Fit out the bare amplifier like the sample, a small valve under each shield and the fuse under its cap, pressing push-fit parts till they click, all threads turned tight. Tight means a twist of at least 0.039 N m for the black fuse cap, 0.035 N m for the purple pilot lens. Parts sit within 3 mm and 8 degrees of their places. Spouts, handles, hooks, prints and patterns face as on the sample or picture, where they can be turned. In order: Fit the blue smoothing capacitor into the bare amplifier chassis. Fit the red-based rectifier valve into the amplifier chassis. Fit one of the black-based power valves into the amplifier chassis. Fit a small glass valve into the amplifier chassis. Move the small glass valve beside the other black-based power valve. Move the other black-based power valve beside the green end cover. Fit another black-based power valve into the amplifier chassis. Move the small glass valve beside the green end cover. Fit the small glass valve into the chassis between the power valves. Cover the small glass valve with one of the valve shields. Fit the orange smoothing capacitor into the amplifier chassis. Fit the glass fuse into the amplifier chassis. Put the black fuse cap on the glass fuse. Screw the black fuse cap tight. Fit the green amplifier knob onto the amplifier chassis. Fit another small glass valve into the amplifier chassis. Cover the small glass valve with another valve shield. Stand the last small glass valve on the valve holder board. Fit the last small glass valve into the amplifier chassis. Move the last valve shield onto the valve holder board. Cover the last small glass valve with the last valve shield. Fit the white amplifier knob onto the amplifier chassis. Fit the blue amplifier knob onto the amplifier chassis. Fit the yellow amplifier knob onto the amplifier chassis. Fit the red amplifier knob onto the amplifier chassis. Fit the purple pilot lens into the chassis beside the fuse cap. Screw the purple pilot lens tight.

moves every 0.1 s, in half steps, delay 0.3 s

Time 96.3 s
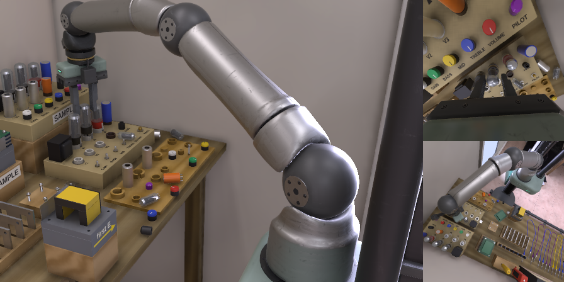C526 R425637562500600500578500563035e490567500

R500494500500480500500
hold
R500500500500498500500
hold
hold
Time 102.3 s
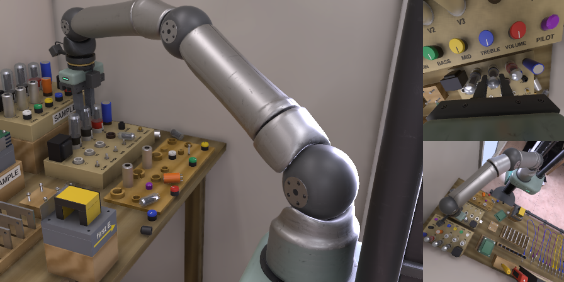C526 R425641563500600500549500587032e490569501

R500498500
R500488500
R500472500
R502448501500498500500
R506434502500496500500
R523448501500488500500
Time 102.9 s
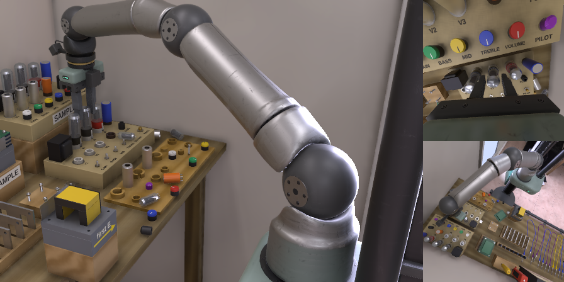C526 R425638563500600500549500587036e490568501

R545480500500478500497
R564522503500470500500
R573560502498464499500e560464515
R565580502498468499500
R553578503500474500500
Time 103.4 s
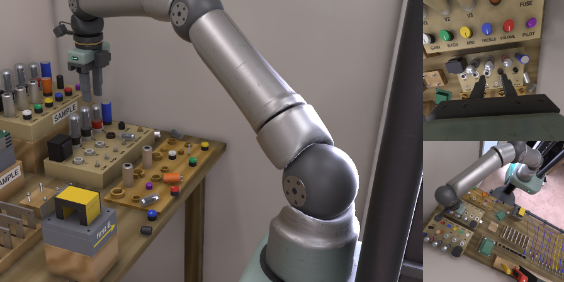C526 R432629563500600501538500593033e495561500

R531560501500484500500
R513538501500494500500
R503518499
hold
hold
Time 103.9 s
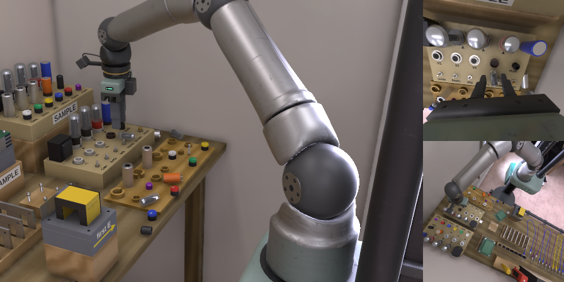C526 R446648563500600500515500599033e506556504

hold
R498510499500498500500
R496522500500496500500
R496528500
R498526499
R500520500
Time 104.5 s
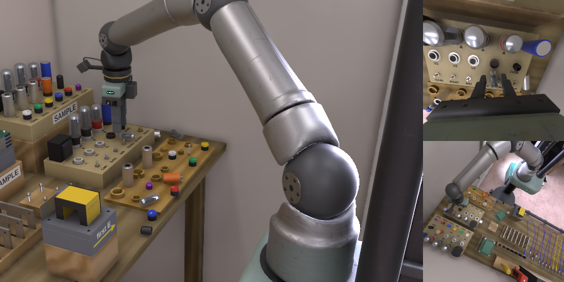C526 R446650563500600500514500599033e505558505

R500514500
hold
R500502500500500500467
hold
hold
